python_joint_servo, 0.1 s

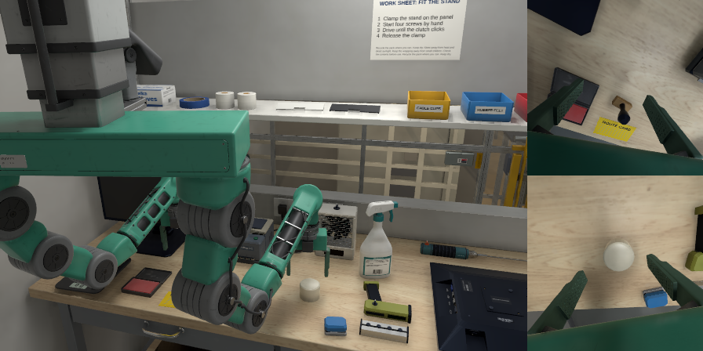R joints 25 -18 51 84 113 157 88, 385 -415 93, 1 0 -100, 0 -100 0, 104. L joints -23 27 8 79 117 151 140, 514 19 93, 0 0 -100, 0 -100 0, 104. Torso joints 527. Base. Camera -754 -416 831, 93 10 -35, 10 -99 -3
right.servo_j([0.440, -0.315, 0.883, 1.465, 1.970, 2.733, 1.530])
right.gripper.move(0.104)
left.servo_j([-0.399, 0.473, 0.147, 1.371, 2.044, 2.641, 2.443])
left.gripper.move(0.104)
torso.move(0.527)
base.move(0.000, 0.000, 0.000)

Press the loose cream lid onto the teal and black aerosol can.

right.servo_j([0.462, -0.319, 0.759, 1.620, 2.101, 2.613, 1.649])
